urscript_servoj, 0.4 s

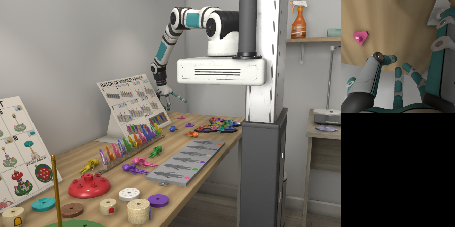R joints 41 74 58 -17 46 17, 548 -496 49, -10 -20 -97, 70 -71 8, 21, tips 0 -18 146, 112 -37 130, 11 15 146, -11 15 146, -113 -36 129. Torso joints 765. Base. Camera -257 1154 407, 42 -88 -21, -91 -42 -2
servoj([0.7166, 1.2839, 1.0139, -0.3045, 0.8067, 0.2962])
rq_move(221)
set_thumb([0.000, -0.018, 0.146])
set_index([0.112, -0.037, 0.130])
set_middle([0.011, 0.015, 0.146])
set_ring([-0.011, 0.015, 0.146])
set_little([-0.113, -0.036, 0.129])
set_torso([0.765])
set_base([0.000, 0.000, 0.0000])

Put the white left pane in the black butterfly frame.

servoj([0.7168, 1.2931, 1.0074, -0.3048, 0.8040, 0.2967])
set_index([0.113, -0.037, 0.130])
set_base([0.000, 0.000, -0.0001])
